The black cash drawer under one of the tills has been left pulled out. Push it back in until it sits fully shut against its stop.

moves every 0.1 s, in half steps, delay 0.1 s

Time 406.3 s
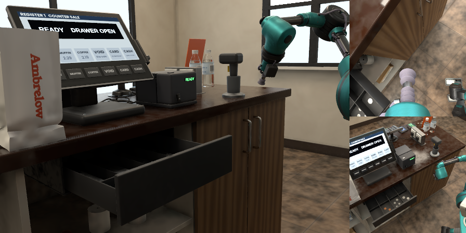C511 R572527521486583555599509512040e634480538

hold
R496508491498498501500
R492518475496496507500
R486532457493494513500
R481544444488492516500
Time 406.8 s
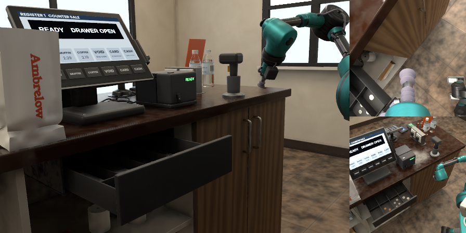C511 R571529518482583553598512514040e633480538

R476554432485490517500e451506496
R471560425485488519500e440510493
R467562424483488520500e438508485
R467562424483488520500e430514485
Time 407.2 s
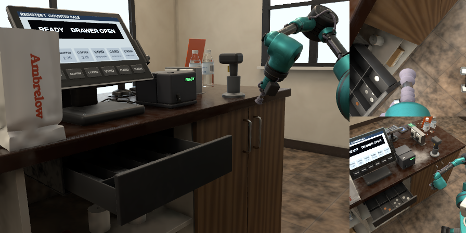C511 R565542503467584542594527519040e623480536

R465562423481488520500e423524487
R463562425480486522500e418538488
R461562426480486522500e416550489
R458562428479488519500e417560487
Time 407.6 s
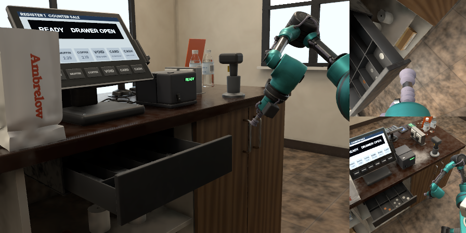C511 R557555486451583528587544523040e606485532

R456564429479488519500e417574486
R455564431478486521500e425582487
R456560437478488521500e438584491
R458556444481490518500e449596498
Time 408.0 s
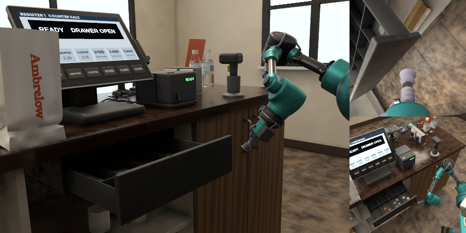C511 R548569471438577510577559523040e588500529

R464546456484492515500e465588502
R473536469486492513500e479570501
R484522482e489544501
R493508494497498503500
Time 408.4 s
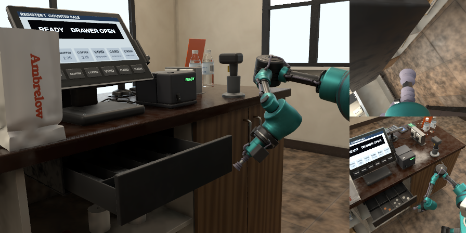C511 R541578462430572498570569520040e580517528

hold
hold
R495500503500502502500
R479500517501510502500e502520509
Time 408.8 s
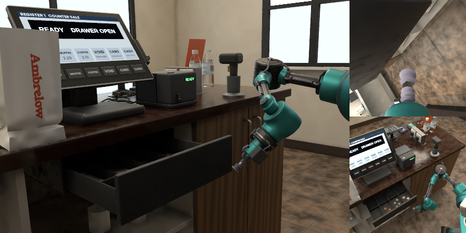C511 R540579462429571497569570520040e579520528

R462500536501518504500e508528518
R452500546501520504500
R449500547501522504500
R446500551501522504500
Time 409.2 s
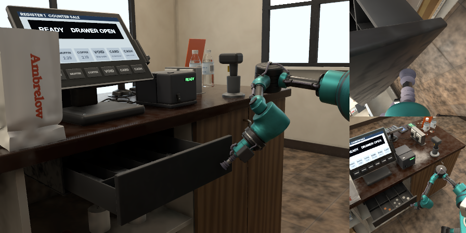C511 R532579470428569507569571511040e581523531

R438500559501522504500
R430500565501522504500
R428500567503522505500
R425500568500522506500
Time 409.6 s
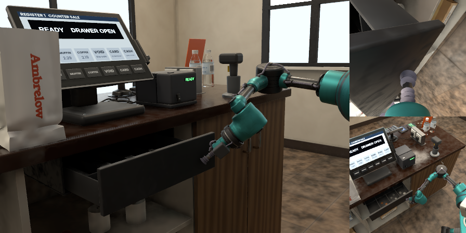C511 R518579483428566520568573501040e582524532

R425500570500522506500
R430500567501522504500
R433500562501522504500
R441500555501522504500e486514482
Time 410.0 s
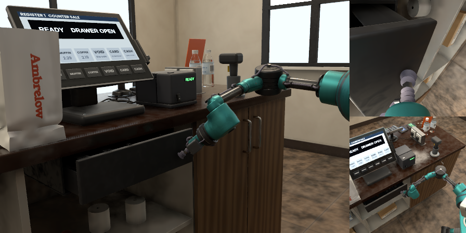C511 R502579497430564532565576490040e581525531

R446498551503520505500e487516484
R453500546501512504500e487514484
R461500540
R469500535
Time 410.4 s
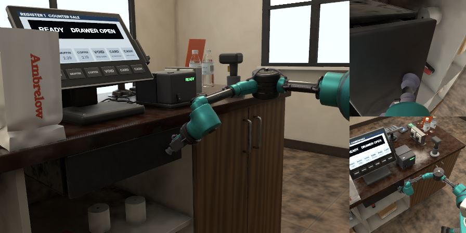C511 R492579507433562541561578483040e577528527

R474500529
R485500519
R485500519502502500500
hold
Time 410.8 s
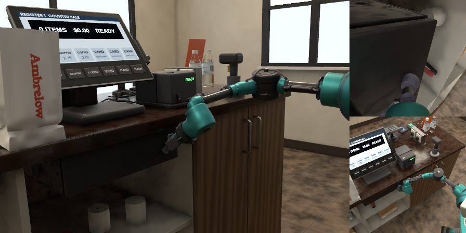C511 R490579509432562540561578483040e577529526

hold
R504498501499500498500
R523498481497500495500
R550494457494500492500
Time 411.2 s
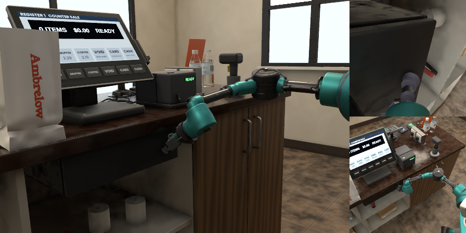C511 R491578508433562541561577483040e577528526

R567486436494500490500
R572478433494500490500
R567474436494500490500
R556474448496500493500e504486501
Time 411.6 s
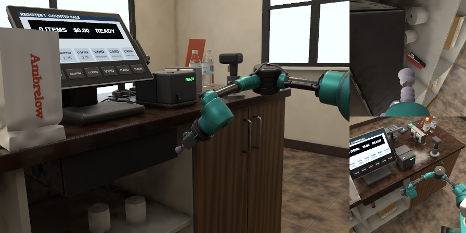C511 R504575496437568538566573480040e578524528

R540478463498500493500
R521490481
R506498491
hold
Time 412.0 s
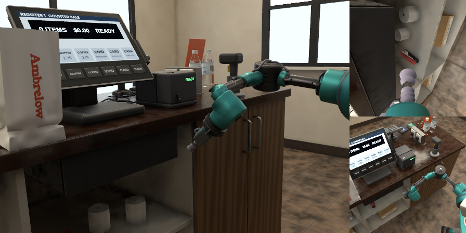C511 R511571489440571537568570478040e579522528

hold
hold
hold
hold
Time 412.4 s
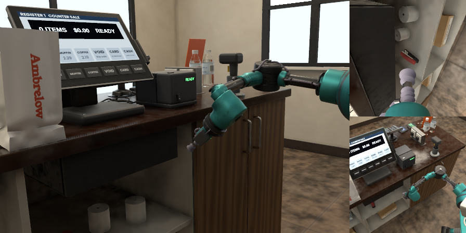C511 R511571489440571537568570478040e578522527

hold
hold
hold
hold
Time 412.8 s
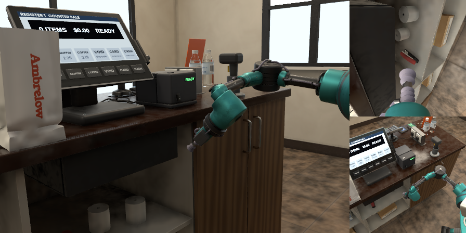C511 R511571489440571537568570478040e578522527

done
